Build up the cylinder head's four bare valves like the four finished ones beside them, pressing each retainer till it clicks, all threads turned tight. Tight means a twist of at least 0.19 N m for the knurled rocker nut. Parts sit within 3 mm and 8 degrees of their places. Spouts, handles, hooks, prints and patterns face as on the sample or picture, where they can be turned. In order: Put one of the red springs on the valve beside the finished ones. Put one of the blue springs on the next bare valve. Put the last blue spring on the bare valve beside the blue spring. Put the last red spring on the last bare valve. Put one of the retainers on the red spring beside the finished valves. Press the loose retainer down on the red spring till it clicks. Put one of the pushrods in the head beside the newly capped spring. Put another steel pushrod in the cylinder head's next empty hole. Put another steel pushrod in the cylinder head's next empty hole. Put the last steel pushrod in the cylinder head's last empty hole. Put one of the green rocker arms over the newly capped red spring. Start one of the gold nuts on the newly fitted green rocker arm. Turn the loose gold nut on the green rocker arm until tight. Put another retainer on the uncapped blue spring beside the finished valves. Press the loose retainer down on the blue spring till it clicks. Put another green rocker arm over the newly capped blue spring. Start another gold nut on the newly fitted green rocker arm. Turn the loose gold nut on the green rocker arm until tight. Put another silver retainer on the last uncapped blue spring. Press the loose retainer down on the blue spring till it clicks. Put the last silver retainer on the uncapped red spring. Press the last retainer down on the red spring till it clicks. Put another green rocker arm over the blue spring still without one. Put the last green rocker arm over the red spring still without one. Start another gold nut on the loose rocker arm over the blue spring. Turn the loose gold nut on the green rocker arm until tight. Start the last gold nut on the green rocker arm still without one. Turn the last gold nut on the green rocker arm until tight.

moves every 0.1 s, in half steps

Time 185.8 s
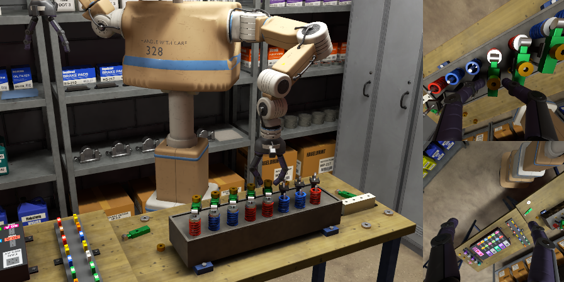C521 R366558606499600500597501476126t500426646i500574647e361485663 L545650548500600500400500499030t500523646i500477646e578549577

L499488502
L499474504
L499456504e503470502
L501436503e507464505
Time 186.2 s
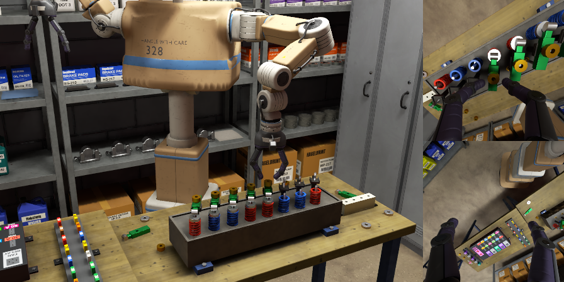C521 R366558606499600500597501476126t500426646i500574647e361485663 L545644548500600500400500499030t500524646i500477646e579546578

L499426502e510466507
L501436503e504472505
L501456503e499478502
L501476503
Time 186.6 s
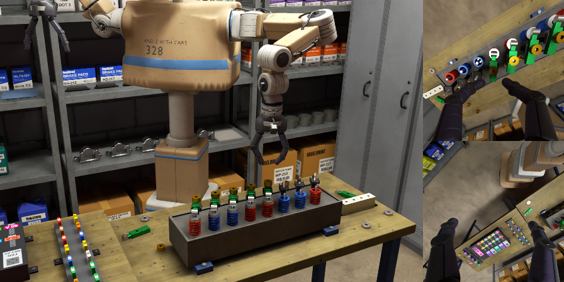C521 R366559606499600500597501476126t500426646i500574647e361485663 L545633548500600500400500499030t500524646i500477646e581539580

hold
L499496502
hold
hold
hold
